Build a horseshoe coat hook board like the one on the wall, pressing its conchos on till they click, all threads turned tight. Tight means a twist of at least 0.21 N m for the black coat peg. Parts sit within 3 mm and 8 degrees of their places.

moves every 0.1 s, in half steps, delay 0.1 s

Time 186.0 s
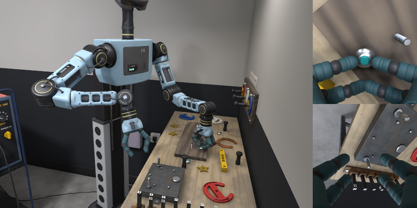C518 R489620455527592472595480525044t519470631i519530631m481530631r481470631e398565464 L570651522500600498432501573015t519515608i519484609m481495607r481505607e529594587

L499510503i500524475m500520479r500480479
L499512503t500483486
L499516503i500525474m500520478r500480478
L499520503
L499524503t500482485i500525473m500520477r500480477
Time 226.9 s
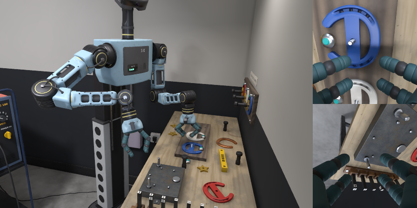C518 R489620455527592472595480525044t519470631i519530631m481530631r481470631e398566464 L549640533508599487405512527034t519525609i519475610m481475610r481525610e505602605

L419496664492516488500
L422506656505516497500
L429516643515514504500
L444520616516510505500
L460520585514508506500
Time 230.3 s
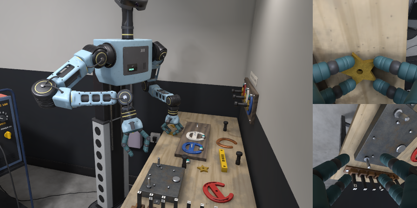C518 R489620455527592472595480525044t519470631i519530631m481530631r481470631e398566464 L531657573501600500408501540022t519518609i519480609m481480609r481519609e492593639

Lt500496498i500506497m500506497r500495497
Lt500495497i500507496m500507496r500494496
Lr500493496
Lt500494497i500508495m500508495
Li500509495m500509495r500492496
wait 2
L499492503
L500478500
L507452487496498497500t500495497i500507496m500507496r500493496e509502500
L516430470490496494500i500506497m500506497r500495497
L529416438481494489500
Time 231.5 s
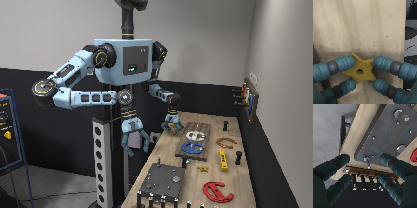C518 R489620455527592472595480525044t519470631i519530631m481530631r481470631e398566464 L531654573501600499408501539022t519518609i519480609m481480609r481519609e492593639

L545412408474492484500i500507496m500507496r500494496
L557430382474488484500i500508495m500508495r500493496
L566452364478488488500t500494497i500509495m500509495r500492496
L571474352493486499500
L574486349506486508500
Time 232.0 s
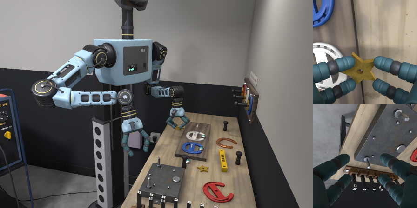C518 R489620455527592472595480525044t519470631i519530631m481530631r481470631e398566464 L540640555510599486407514533022t519518609i519480609m481480609r481519609e497599628

L569490358518488513500
L560492375524490517500
L542496410521494514500
L524502441514496511500
L512508471
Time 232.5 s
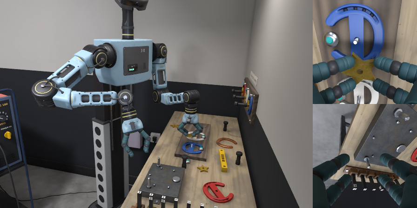C518 R489620454527592472595480525044t519470631i519530631m481530631r481470631e398566464 L554638527502600498403502526022t519518609i519480609m481480609r481519609e515599591

L505512488
hold
Lt500496497i500506496m500506496r500495497
hold
L499500503
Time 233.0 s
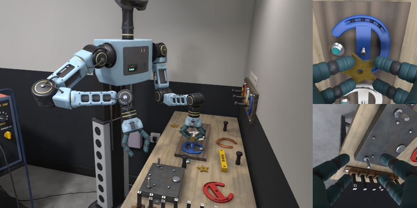C518 R489620455527592472595480525044t519470631i519530631m481530631r481470631e398566464 L555640524500600500403500525022t519518609i519480609m481480609r481519609e516599589

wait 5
L500498504
hold
hold
hold
L495508494
L488516486500502500500
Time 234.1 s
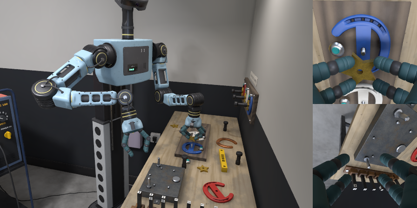C518 R489620455527592472595480525044t519470631i519530631m481530631r481470631e398566464 L555640525500600500403500525022t519518609i519480609m481480609r481519609e516599589

L487520484500504500500
L488520486497504499500
L494518492
L496518497
L498516501
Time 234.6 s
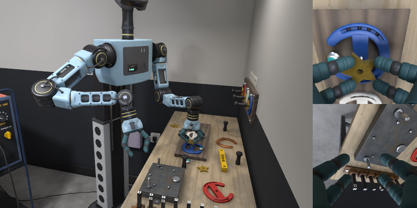C518 R489620455527592472595480525044t519470631i519530631m481530631r481470631e398566464 L553644522500600500404500527022t519518609i519480609m481480609r481519609e515598588

L499512503
hold
hold
hold
hold
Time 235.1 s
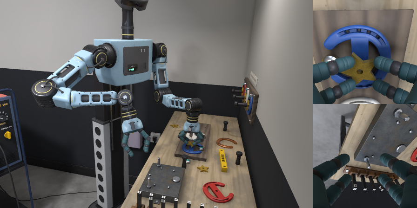C518 R489620455527592472595480525044t519470631i519530631m481530631r481470631e398566464 L553646522500600499404500527022t519518609i519480609m481480609r481519609e515599588

L499506503
L499514503
L499520503
L500522504t500497499i500505498m500505498r500496498
L501516502500500500500t500499499i500502499m500502499r500499499
Lt500501500i500499500m500499500r500501500
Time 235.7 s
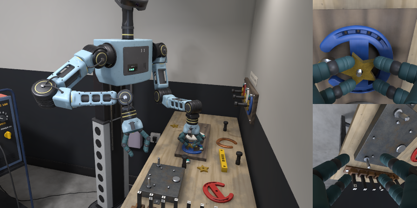C518 R489620455527592472595480525044t519470631i519530631m481530631r481470631e398566464 L553649522500600499404500527022t519518609i519480609m481480609r481519609e515599589

Lt500503500i500496500m500496500r500504500
Lt500505500i500495500m500495500r500505500
L499500503i500497500
Lt500503500m500498500
hold
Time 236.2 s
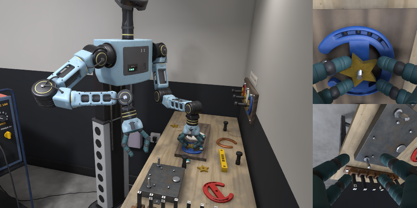C518 R489620455527592472595480525044t519470631i519530631m481530631r481470631e398566464 L553650521500600499404500527031t519523609i519476609m481476609r481524609e515599588

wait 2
R510492511500494500500 L499490503
R526486520498486501500 L502476504
R554478540496474502500 L505450511499500498500
R581476558496460504500 L513428522497500495500
R606480577494448505500 L528412546495500489500
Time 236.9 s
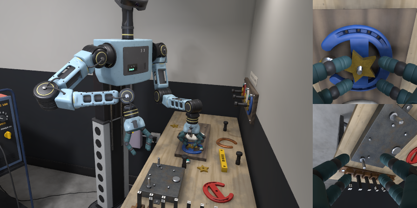C518 R492619457528592473593481531044t519470631i519530631m481530631r481470631e401568464 L553647522500600499404501527031t519524609i519476609m481475609r481524609e515599589

R623490588491440504500 L545408571492500484500
R634506596486436507500 L563420598487500478500
R634524598482436509500 L575438619485500474500
R629544596481438512500 L582462631485500470500
R617556586481444512500 L585480634484500468500
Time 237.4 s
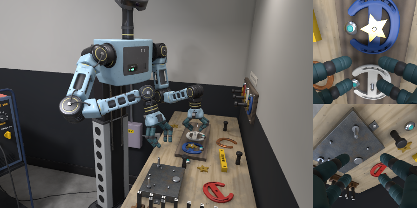C518 R516619473532592479576488564044t519470631i519530631m481530631r481470631e426582466 L562631535511599492404513526031t519524609i519476609m481475609r481524609e515601600

R592554568485456510500 L581492629484500468500
R565542548489468505500 L575496617486500471500
R535526529 L557496590490500476500
L539496563494500483500
R503506505500496500500 L521498537
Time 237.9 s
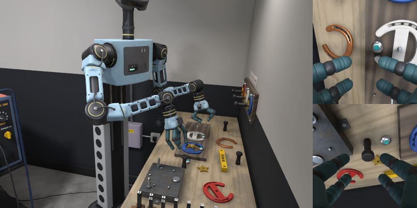C518 R534628486532592479554500584044t519470631i519530631m481530631r481470631e444587472 L578629559530594481409534523031t519524609i519476609m481475609r481524609e512600622

L509498518499500494500
hold
hold
hold
L498500501
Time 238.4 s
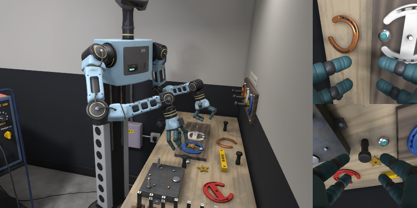C518 R534628486533592480553500585044t519470631i519530631m481530631r481470631e445587472 L581628563535592480411539523031t519524609i519476609m481475609r481524609e510599627

hold
hold
R497500499 L497500499
L496500497
R497500499
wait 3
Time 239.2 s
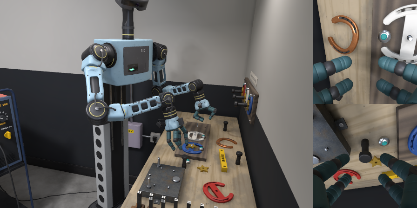C518 R534629486533592480553500585044t519470631i519530631m481530631r481470631e445587472 L581629563535592480411539523031t519524609i519476609m481475609r481524609e510599626

R495498503
R491498504
R486498507
R481498512
R481500512
R485500510
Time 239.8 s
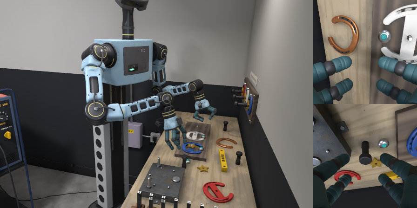C518 R532629488533592480553500585044t519470631i519530631m481530631r481470631e443587472 L581629563535592480411539523031t519524609i519476609m481475609r481524609e510599626

hold
hold
R496500502
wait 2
R507504496
R517510489
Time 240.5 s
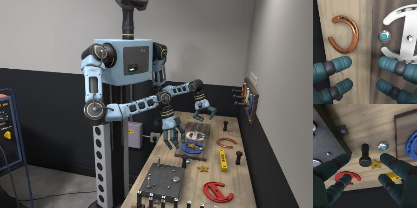C518 R531629488533592480553500585044t519470631i519530631m481530631r481470631e442587472 L581629563535592480411539523031t519524609i519476609m481475609r481524609e510599626

R536524478
R552534469
R556542465500500500500
R552544469
R537536477
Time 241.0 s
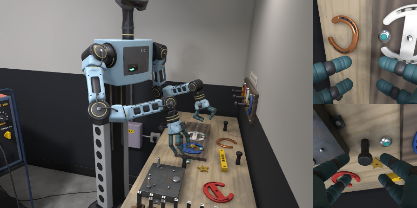C518 R538634484532593480553500585044t519470631i519530631m481530631r481470631e447587473 L581629563535592480411539523031t519524609i519476609m481475609r481524609e510599626

R522526487
hold
hold
R499502498
Rt500506500i500494500m500494500r500506500
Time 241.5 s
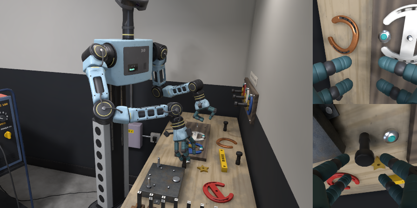C518 R543639481532593480553500585044t519470631i519530631m481530631r481470631e451587475 L581629563535592480411539523031t519524609i519476609m481475609r481524609e510599626

Rt500512500i500488500m500488500r500512500
Rt500512500i500488500m500488500r500512500
Rt500505500i500495500m500495500r500505500
Rt500503498i500494498m500495498r500505498
Rt500508497i500487495m500489496r500511496
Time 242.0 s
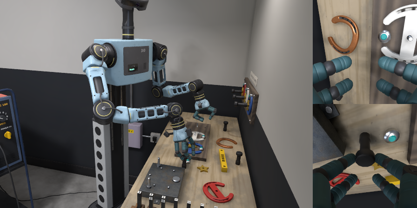C518 R543639481532592480553500585026t519480631i519521631m481519631r481481631e451587475 L581629563535592480411539523031t519524609i519476609m481475609r481524609e510599626

Rt500512495i500481492m500483493r500517493
Ri500482493m500487495r500513495
Rt500513496i500481493m500490496r500510496
Rm500495498r500505498
hold
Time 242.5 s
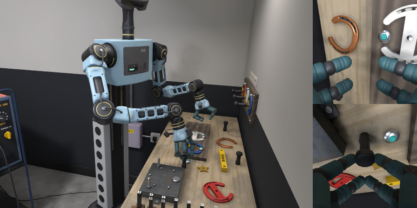C518 R543639481532592480553500585023t519481630i519520630m481506626r481494626e451587475 L581629563535592480411539523031t519524609i519476609m481475609r481524609e510599626

hold
R495488503
R494476505
R497454517500494500500
R506436535500488500500
R519420564501474502500
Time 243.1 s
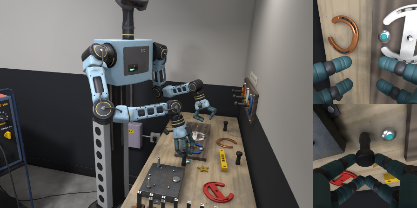C518 R543635482533592480552500586023t519481630i519520631m481506626r481494626e451587474 L581629563535592480411539523031t519524609i519476609m481475609r481524609e510599626

R534418595501460502500
R547432620501448502500
R552454635501442502500
R552472630500444500500
R544488614499450498500
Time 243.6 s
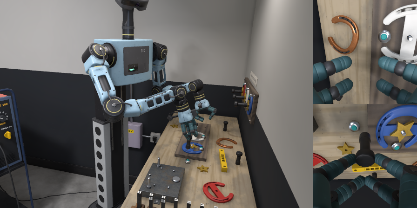C518 R551622502536593491525500597023t519481630i519520631m481506626r481494626e461584477 L581629563535592480411539523031t519524609i519476609m481475609r481524609e510599626

R531498583499464498500
R518506554501476497500
R507510528
R502512513
hold
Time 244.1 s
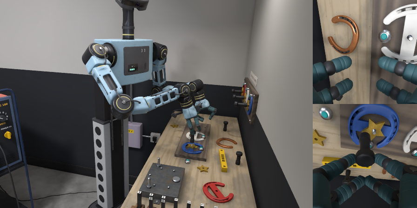C518 R557623516538593498504500600023t519481630i519520631m481506626r481494626e469583482 L581629563535592480411539523031t519524609i519476609m481475609r481524609e510599626

hold
hold
hold
R499504512
R502508521502500499500
R503512528
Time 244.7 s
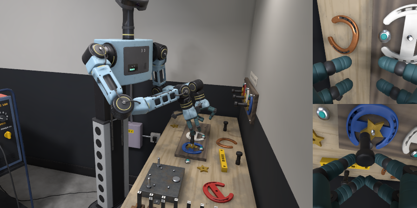C518 R557624517538592499504500600023t519481630i519520631m481506626r481494626e469583483 L581629563535592480411539523031t519524609i519476609m481475609r481524609e510599626

R503512523
R501514515
R499516507
R496514502
R497510499
